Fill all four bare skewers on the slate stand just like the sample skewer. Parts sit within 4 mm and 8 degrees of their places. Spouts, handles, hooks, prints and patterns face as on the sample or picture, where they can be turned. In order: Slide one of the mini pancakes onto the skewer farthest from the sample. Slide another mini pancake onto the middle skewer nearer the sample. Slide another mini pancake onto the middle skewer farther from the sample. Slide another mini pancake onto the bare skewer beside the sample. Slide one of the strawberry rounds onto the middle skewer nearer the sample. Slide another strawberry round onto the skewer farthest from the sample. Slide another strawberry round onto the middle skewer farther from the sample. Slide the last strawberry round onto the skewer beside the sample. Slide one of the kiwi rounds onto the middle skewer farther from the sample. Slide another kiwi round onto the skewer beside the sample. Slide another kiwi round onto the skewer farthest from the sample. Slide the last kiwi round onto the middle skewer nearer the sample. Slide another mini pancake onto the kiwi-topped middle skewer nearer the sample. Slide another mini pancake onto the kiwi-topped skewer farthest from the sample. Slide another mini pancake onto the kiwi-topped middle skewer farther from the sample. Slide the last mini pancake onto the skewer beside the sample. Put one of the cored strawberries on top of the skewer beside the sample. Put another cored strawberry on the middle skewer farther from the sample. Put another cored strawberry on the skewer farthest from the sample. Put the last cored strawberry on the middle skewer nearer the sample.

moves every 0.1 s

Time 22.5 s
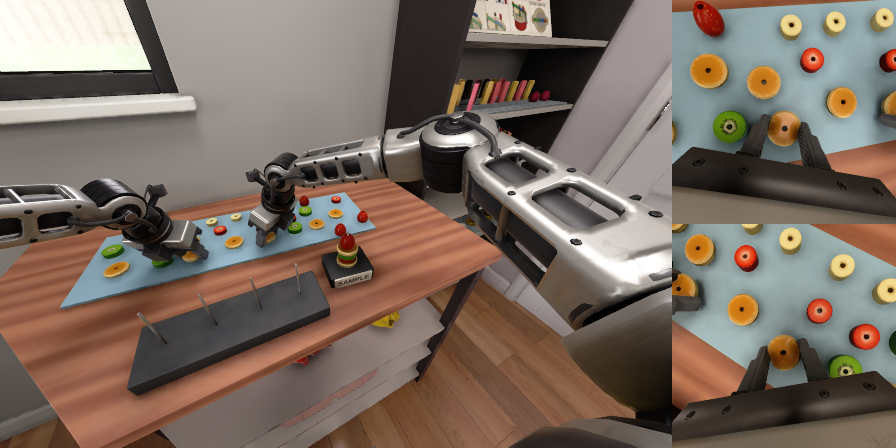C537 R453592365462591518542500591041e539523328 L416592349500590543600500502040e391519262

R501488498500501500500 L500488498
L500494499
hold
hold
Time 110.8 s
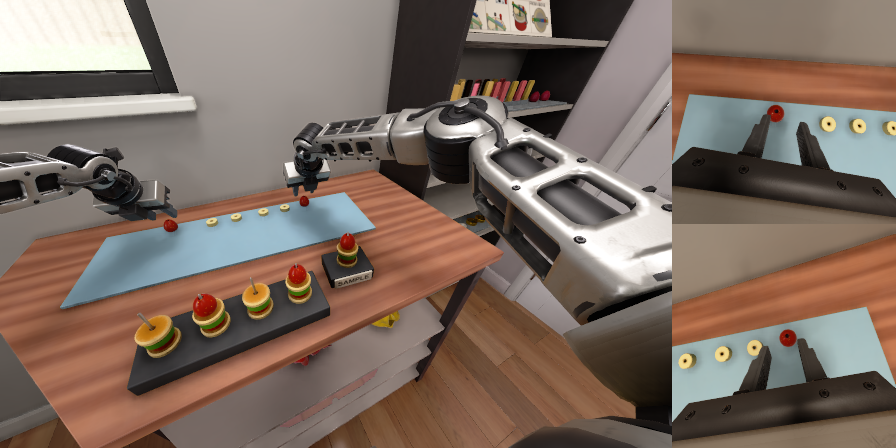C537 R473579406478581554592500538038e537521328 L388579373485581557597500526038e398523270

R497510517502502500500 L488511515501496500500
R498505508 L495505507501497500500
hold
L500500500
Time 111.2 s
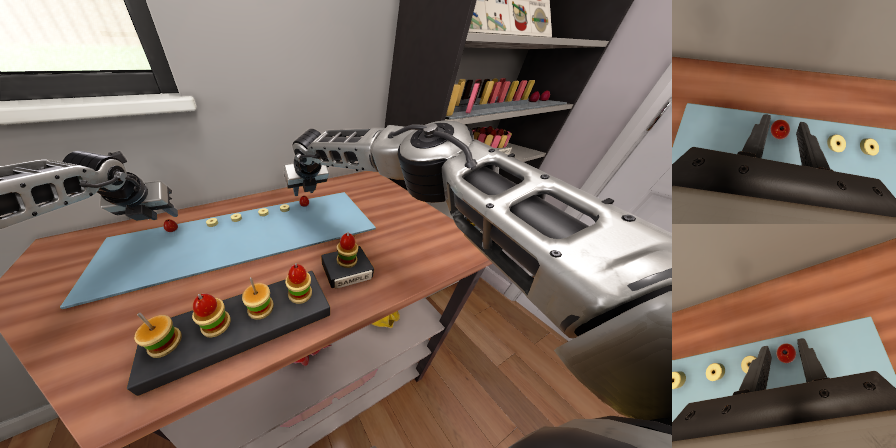C537 R472582411479580556593499536038e532526327 L385582377482580557595500530038e402527274

hold
R500501500 L499501500
R500506500 L500506500500502500500
R500511500500501500500 L500512500500503500500
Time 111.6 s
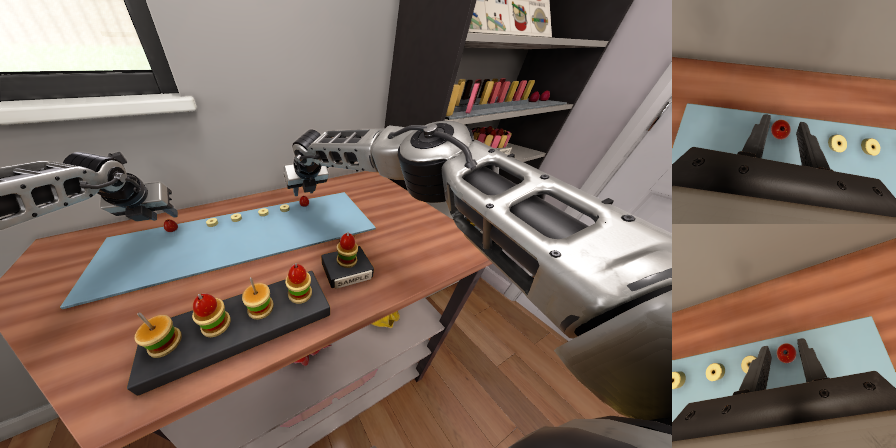C537 R472582411479580556593499536038e532527327 L385582377482580558596500530038e402528274

R500516501 L499516500500503500500
R499518500501501501500 L500517500500503500500
R499515500501501501500 L501515500
R500509500 L500510501500501500500
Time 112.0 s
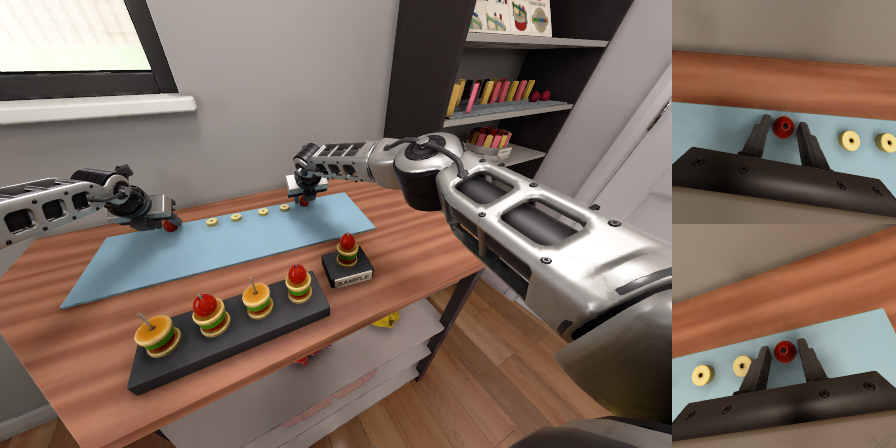C537 R472589411479579557594500535038e531530327 L385589377485580558597500525038e402532275

R500504500
L500501500
hold
R500500500500500500489 L500500500500500500490
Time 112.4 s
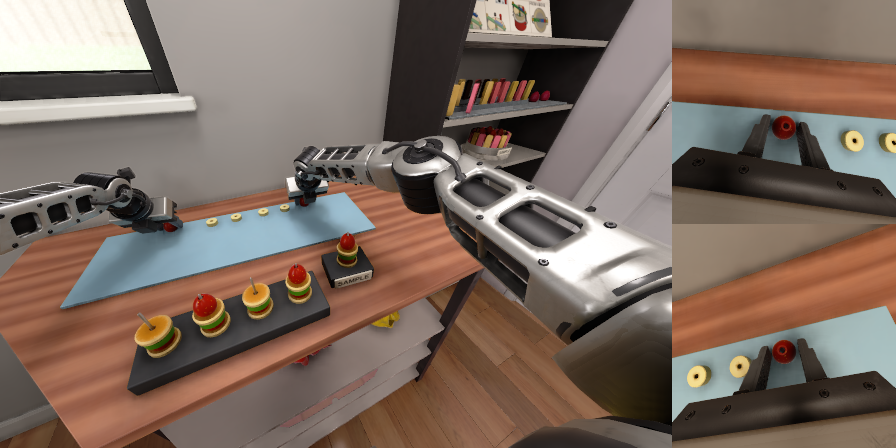C537 R472591411479579557594500535038e531531327 L385591377485580558597500525038e403533275

hold
hold
hold
R499498494 L503498495
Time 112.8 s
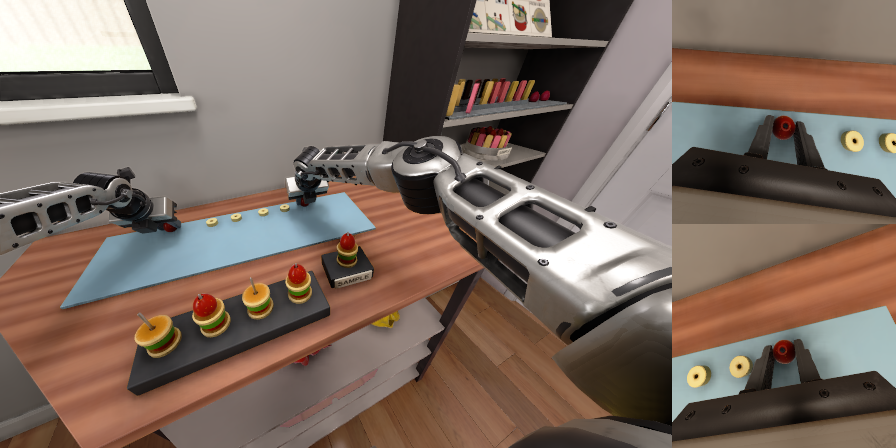C537 R472591411479579557594500535029e531531327 L385591377486580558597500525029e403533275

R498495485 L507494487
R498489472 L512489477500502500500
R498486459499499500500 L519486467500506500500e472471471
R497484452499498500500e525469499 L523483460500509500500e473469466
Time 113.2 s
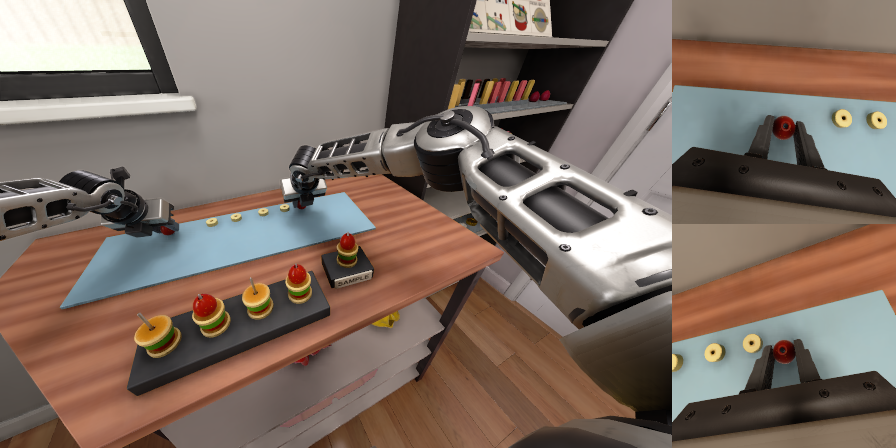C537 R471587399479579557594500535028e539521328 L390587368488580559598500521029e394524266

R496482449500497500500e522473497 L525483458500510500500
R496482449500497500500 L526483458500511500500
R496482449 L525482458499511500500
R495482449499498500500 L525482459499511500500
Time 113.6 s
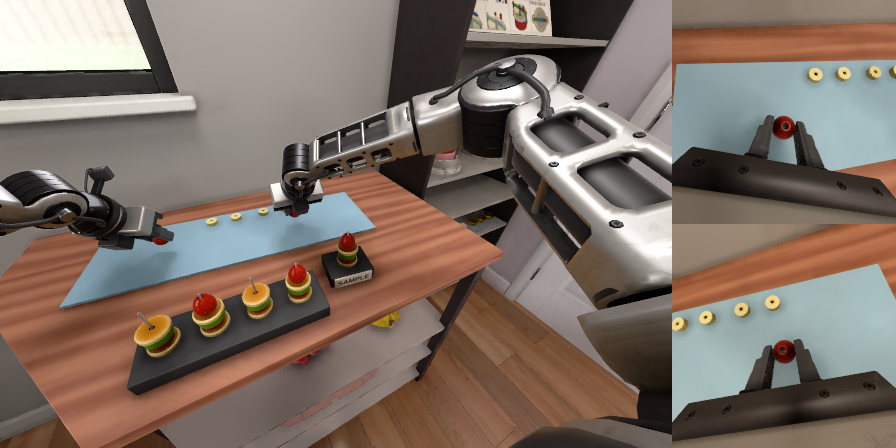C537 R470579377476579556592500539028e547509326 L401579350497580560600500506029e384514250

R495482449500497499500 L525482459500511500500
R495482449500497499500e503478492 L525483459500511499500e488492466
R495482449499498500500e500478491 L524483458499511500500
R495482449499498500500e498480490 L525483458499511500500
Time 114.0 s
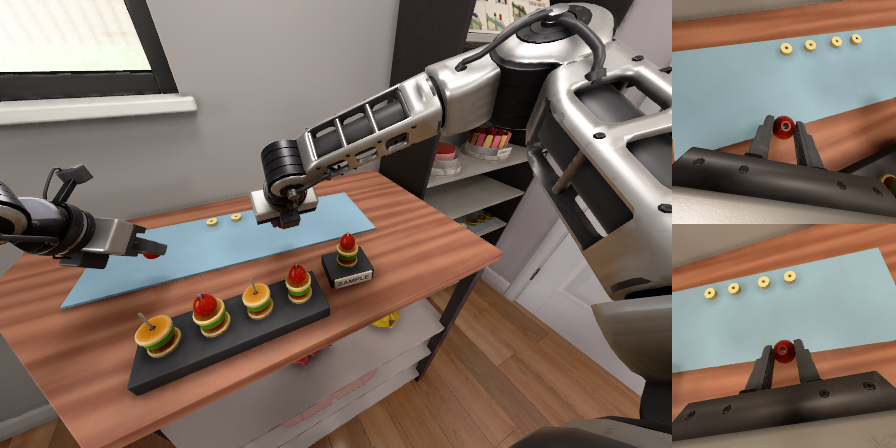C537 R468571355474579555591500542028e549500323 L412572332506580560599500490029e379511235

R495483449500497500500e496482490 L525483459500511500500
R495484449500497500500e492482489 L525483458500511500500
R495485449500497500500 L525484458499511500500
R495487450 L525487459499510500500
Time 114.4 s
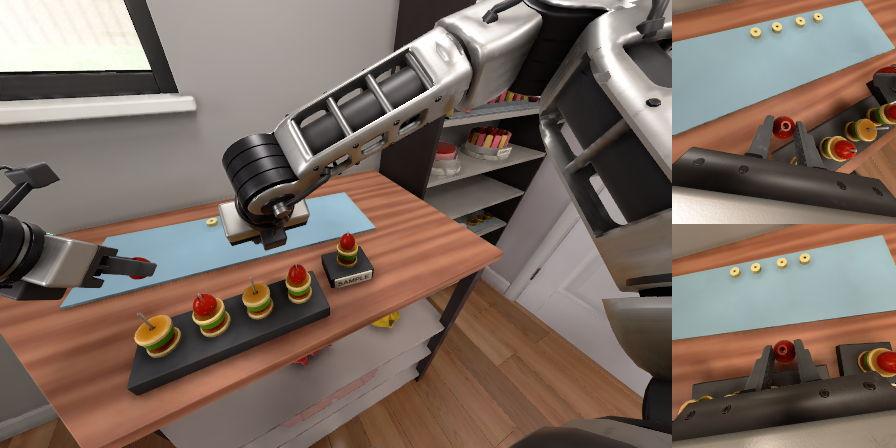C537 R466564332472579554589500546028e546492318 L424564313516580558597500474029e376512221

R496490452499498499500 L524490460500510500500
R497497460499498499500 L519496467500509500500
R498504473500498500500e486494493 L513503478499506500500
R498507486 L507506489499504500500
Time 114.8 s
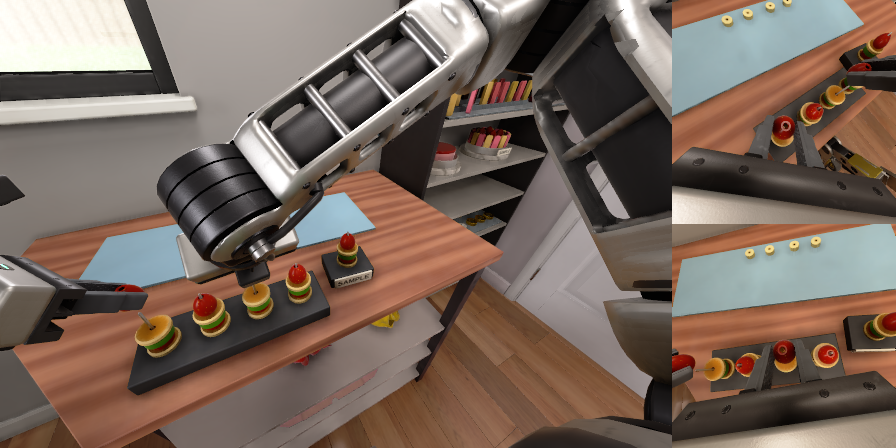C537 R465562315471579553587499549028e540488314 L432563299522580556593500463029e375516212

hold
hold
hold
R500502499 L500501500
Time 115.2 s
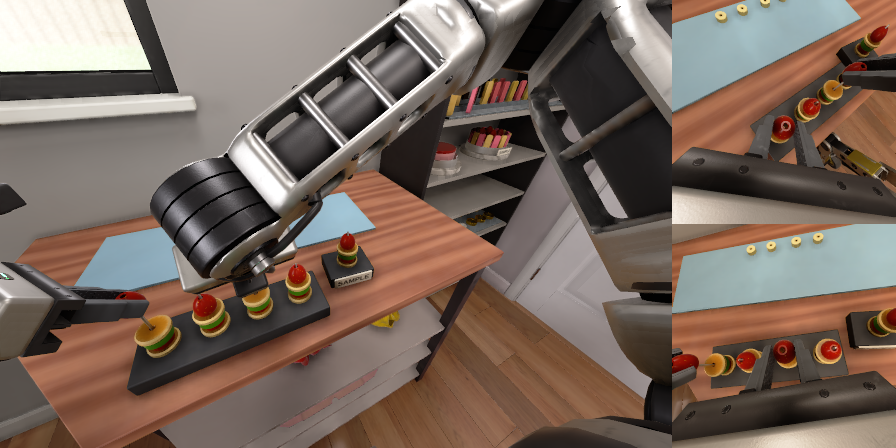C537 R465563314471580553587500549028e539487314 L433563298524580555592500461029e375516212

R499504498499500500500 L500503499
R499505499 L501505499
R500505500 L501505500
R500507500 L500506500
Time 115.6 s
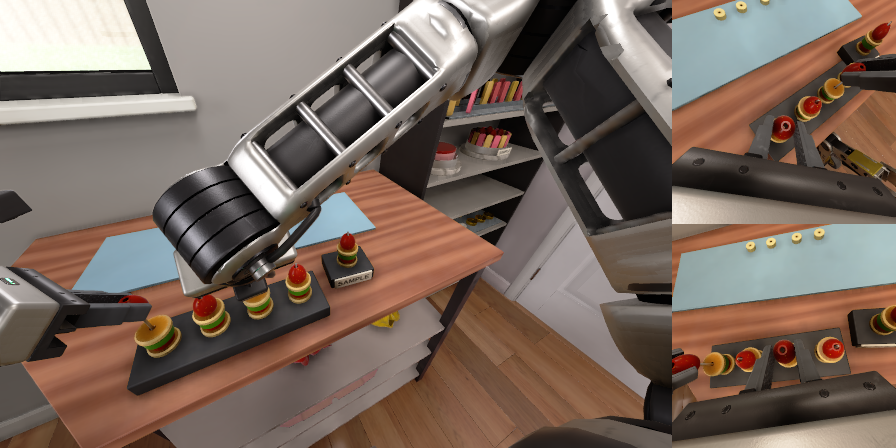C537 R465565313471580552587500549028e538488314 L433565298523580555592500461029e374517212

R500508500 L500508500
R500508500 L500509500
R500508500 L499509500e500498500
R500509500 L499509500e500499500
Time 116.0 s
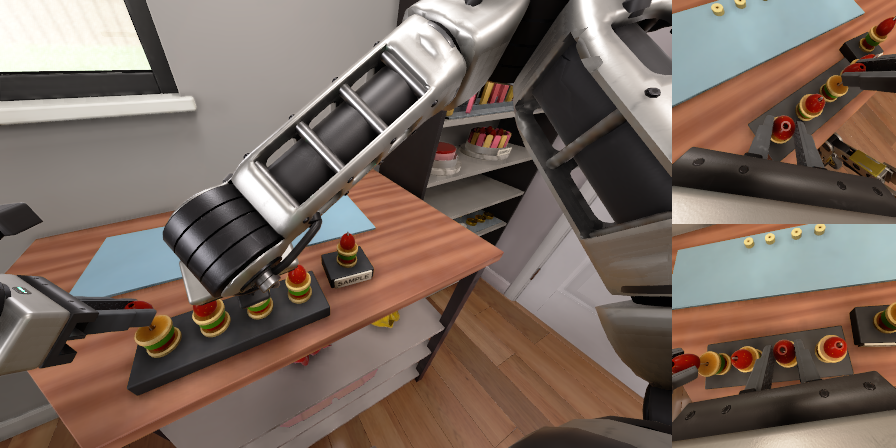C537 R465568313471580552587500549028e537490315 L433569298524580555592500461029e374517212

R500509500 L500508500
R500509500 L500509500
R500508500 L500509500
R500508500 L500508500e498507501
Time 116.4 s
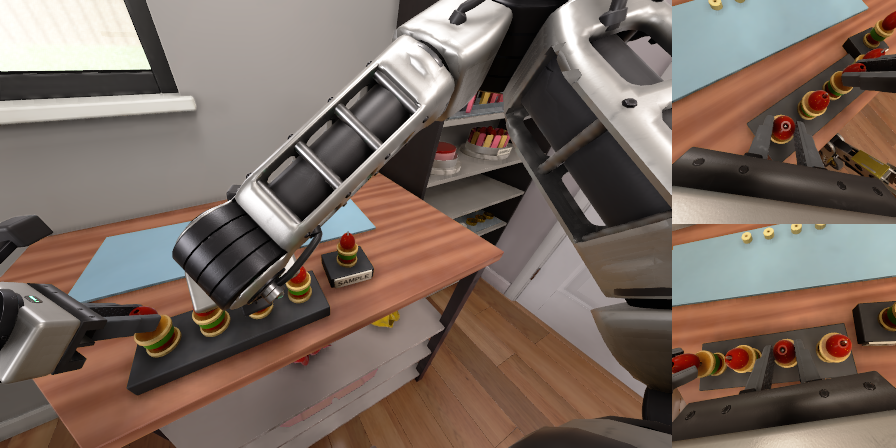C537 R465572313471580552587500549028e535492316 L433572298524580555592500461029e374518213

R500509500 L499508500e498507500
R500507500 L499507500e500505502
R500505500 L500505500
hold
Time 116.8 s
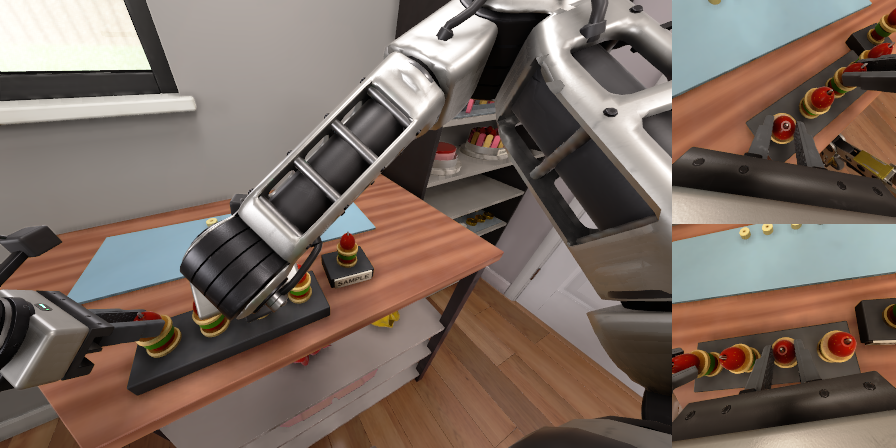C537 R465574313471580552587500549029e534493317 L433575298524580555592500461029e374520213

L500502500
R500502500
hold
R500500500
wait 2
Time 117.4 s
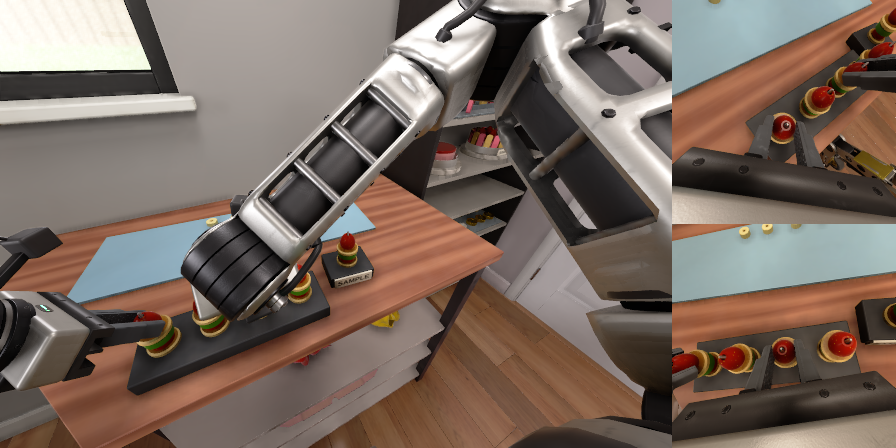C537 R465575313471580552587500549028e534493317 L433575298524580555592500461029e374520213

hold
R500500500500500500509 L500500500500500500509
hold
R500499500
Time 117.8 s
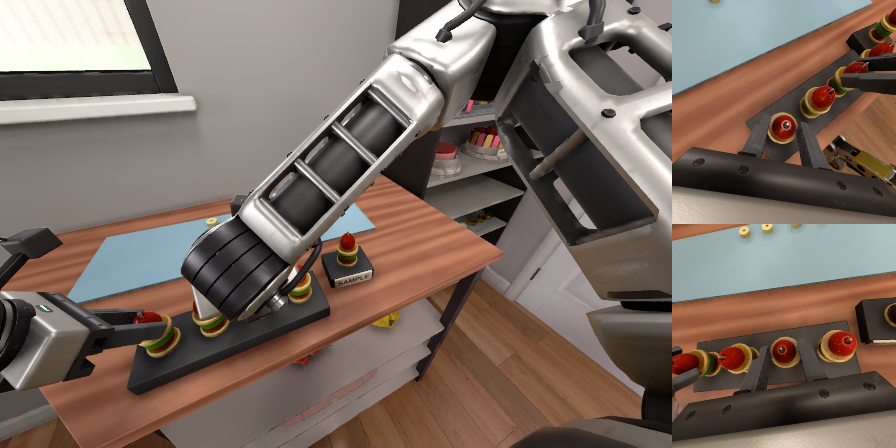C537 R465575313471580552587500549037e534493317 L433575298524580555592500461038e374520213

R500492500 L500495500
R502484501 L499489499
R507475502 L497481496
R513468503 L494476494
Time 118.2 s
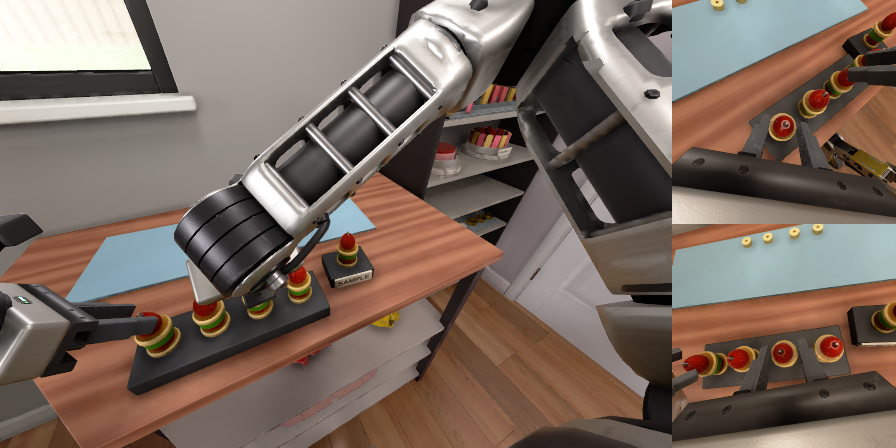C537 R467566314471580552587500549037e538490316 L432569297524580555592500461038e374520211

R521468505 L493475492
R529472508e542488493 L492475491
R534478509e546492492 L491475490
R536481509 L491475490
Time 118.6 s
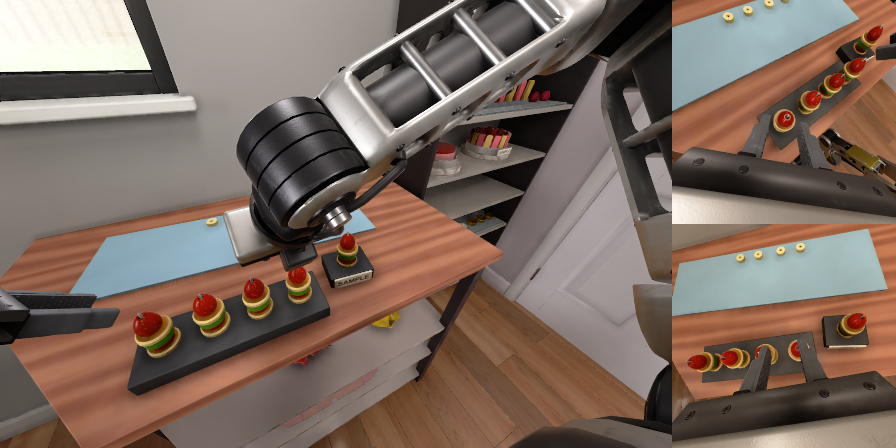C537 R480555317470580552587500549037e556485313 L428558293524580556592500461038e374522204

R535484510 L491477490
R534486510 L492478491
R527493507 L493486492
R517499504 L495495495
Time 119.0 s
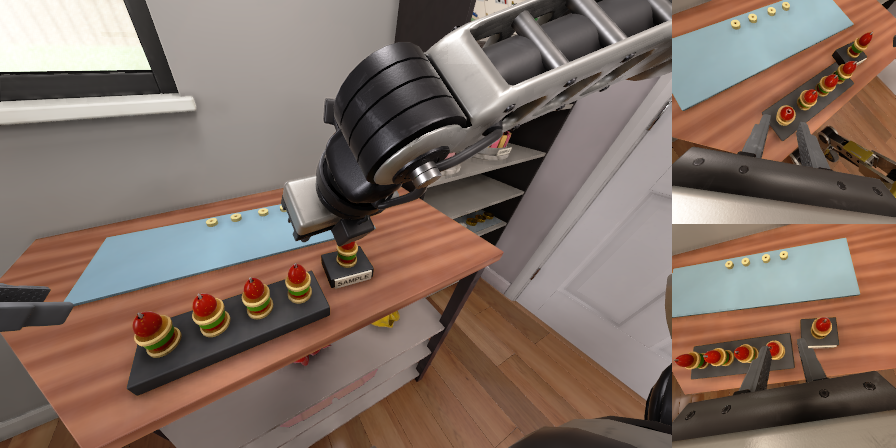C537 R493550321470580552587500549037e576489311 L425550289524580555592500461038e375524199

R508501503 L496500498
hold
hold
hold
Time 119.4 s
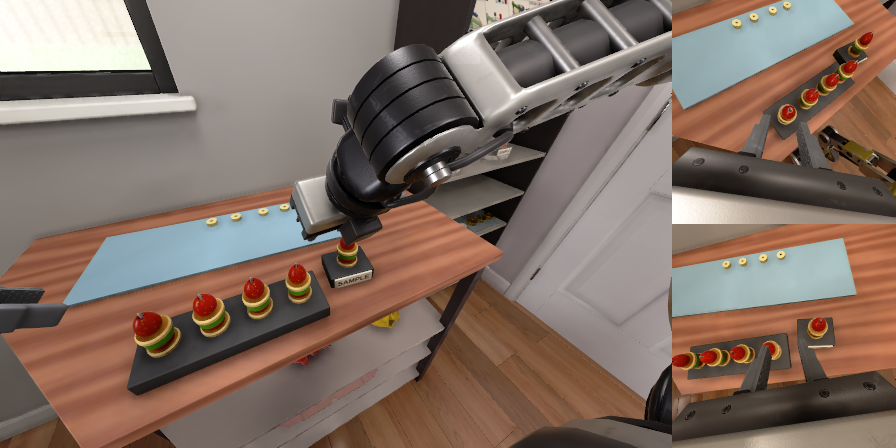C537 R494550322471580553587500549037e579490310 L424550288524580555592500461038e375524198

hold
hold
hold
hold
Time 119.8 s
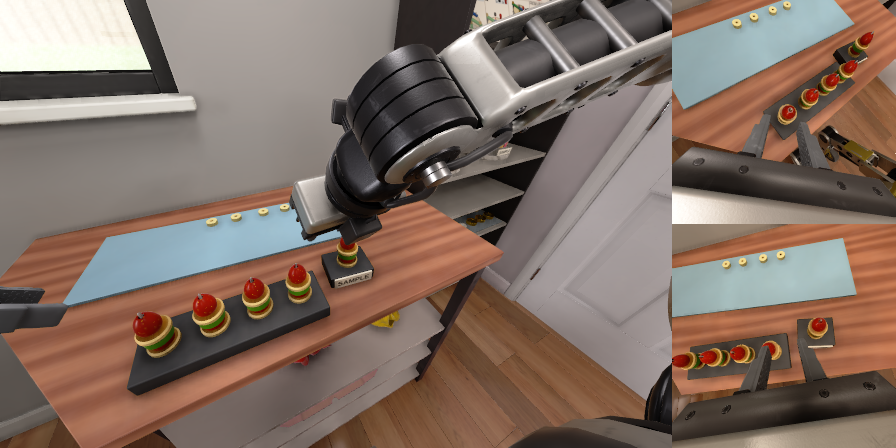C537 R494550322471580553587500549037e578490310 L424550288524580555592500461038e375524198

hold
hold
hold
hold
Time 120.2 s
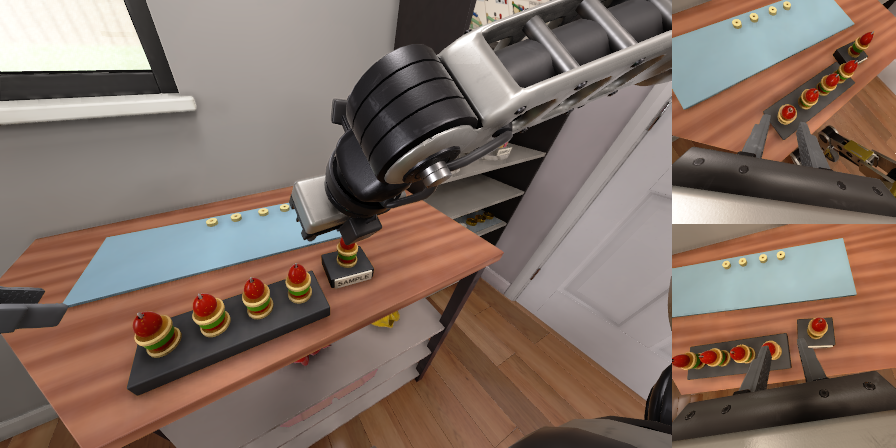C537 R494550322471580553587500549037e578490310 L424551288524580555592500461038e375524198

done
